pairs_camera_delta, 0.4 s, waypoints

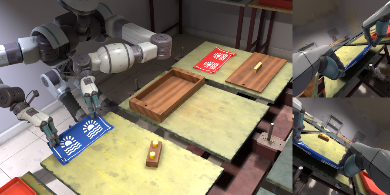R -372 176 1172, 39 87 31, 67 -4 -74, 0, tips 21 47 154, 31 63 155, 6 60 154. L -236 73 1299, 19 96 18, -40 -10 91, 0, tips 21 -46 154, 30 -64 155, 6 -59 154. Base. Camera 863, -7 -81 -59

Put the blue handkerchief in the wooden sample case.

R: position x=+4 y=-5 z=-9 rotation rx=+1.5 ry=-1.1 rz=+1.5 thumb thumb_x=+1 thumb_y=+18 thumb_z=-6 index index_x=-1 index_y=-13 index_z=-5 middle middle_x=+0 middle_y=-3 middle_z=-2 | L: position x=+5 y=-6 z=-9 rotation rx=+1.6 ry=-1.2 rz=+1.4 thumb thumb_x=+2 thumb_y=-18 thumb_z=-6 index index_x=-1 index_y=+13 index_z=-5 middle middle_x=+1 middle_y=+4 middle_z=-2
